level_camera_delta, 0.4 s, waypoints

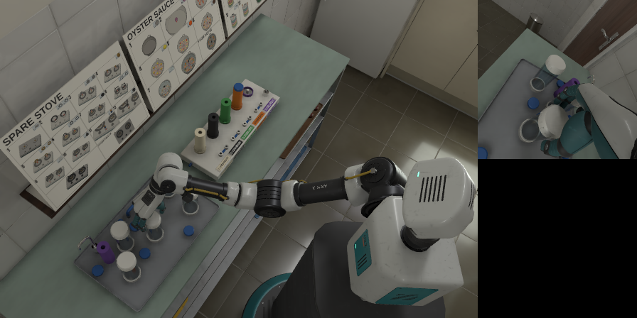R -182 1337 555, 0 100 0, -70 0 -71, 67, tips 15 6 125, 24 87 125, 7 87 125, -10 40 66, -22 39 59. Base. Camera 1485, 6 86 51, 100 -8 0

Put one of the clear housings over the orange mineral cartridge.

R500500500500500500471t499509500i499489500m500489500r500500500l500500500 B500500500
